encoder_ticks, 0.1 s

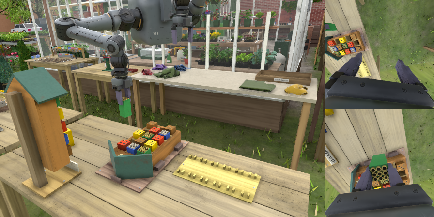R joints 35 86 -55 128 -76 -14 113, 292 -406 260, 0 0 -100, -27 96 0, 43. L joints 143 4 -109 117 -50 40 -152, 318 -40 527, 0 0 -100, 0 100 0, 94. Torso joints 735. Base. Camera 1340 -817 657, -79 48 -38, 54 84 -5
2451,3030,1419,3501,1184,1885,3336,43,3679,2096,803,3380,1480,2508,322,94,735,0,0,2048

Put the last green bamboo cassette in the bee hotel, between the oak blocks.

2564,2906,1348,3470,1099,1855,3390,33,3678,2096,802,3380,1481,2507,323,94,735,0,0,2048
